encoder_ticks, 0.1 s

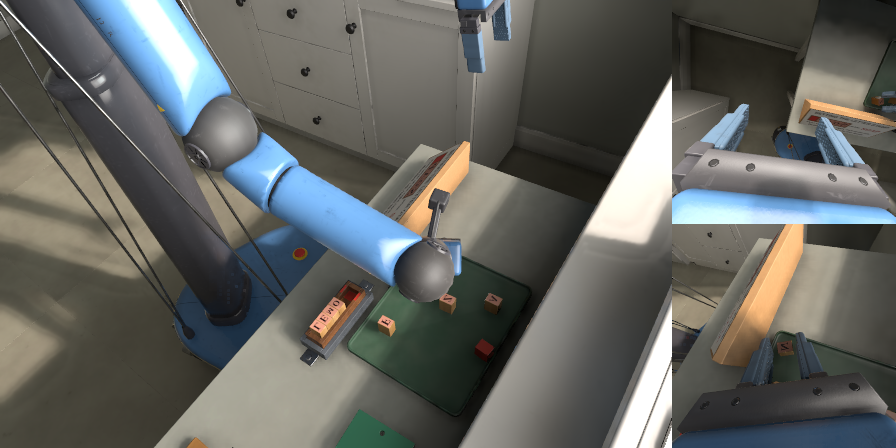R joints 32 12 60 41 -94 61, 447 -275 46, 10 70 -70, 99 -14 0, 34. L joints -22 27 83 2 -101 168, 582 1 230, 14 -9 -99, -57 -82 -1, 94. Torso joints 776. Base. Camera 400 -796 737, -12 64 -75, 99 1 -16
2415,2189,2734,2511,983,2739,34,1793,2356,2996,2068,900,3963,94,776,0,0,2048

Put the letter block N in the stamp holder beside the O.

2414,2195,2711,2510,996,2729,34,1793,2356,2996,2068,900,3962,94,776,0,0,2048
